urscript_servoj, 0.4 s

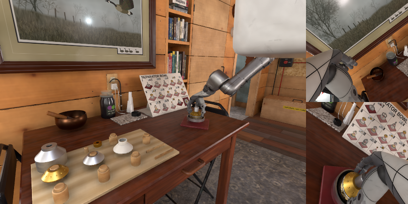R joints 34 76 -85 111 2 -40 99, 525 -397 66, -1 0 -100, 100 -6 -1, 66, tips 12 9 134, 26 91 136, 7 92 136, -12 47 60. L joints 81 56 -39 113 70 -105 64, 647 191 603, 0 0 -100, -100 0 0, 104, tips 9 10 133, 25 -112 135, 7 -113 135, -11 -113 131. Torso joints 816. Camera 25 315 351, 76 -60 -25, -62 -79 0
servoj([0.5948, 1.3303, -1.4805, 1.9360, 0.0350, -0.7031, 1.7309]) # right
rq_move(93) # right
set_thumb([0.012, 0.009, 0.134]) # right
set_index([0.026, 0.091, 0.136]) # right
set_middle([0.007, 0.092, 0.136]) # right
set_ring([-0.012, 0.047, 0.060]) # right
servoj([1.4205, 0.9861, -0.6815, 1.9706, 1.2288, -1.8376, 1.1251]) # left
rq_move(0) # left
set_thumb([0.009, 0.010, 0.133]) # left
set_index([0.025, -0.112, 0.135]) # left
set_middle([0.007, -0.113, 0.135]) # left
set_ring([-0.011, -0.113, 0.131]) # left
set_torso([0.816])

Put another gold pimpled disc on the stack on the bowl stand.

servoj([0.5966, 1.3318, -1.4807, 1.9394, 0.0372, -0.7053, 1.7297]) # right
rq_move(74) # right
set_thumb([0.011, 0.004, 0.134]) # right
set_index([0.026, 0.096, 0.136]) # right
set_middle([0.007, 0.098, 0.136]) # right
set_ring([-0.011, 0.046, 0.060]) # right
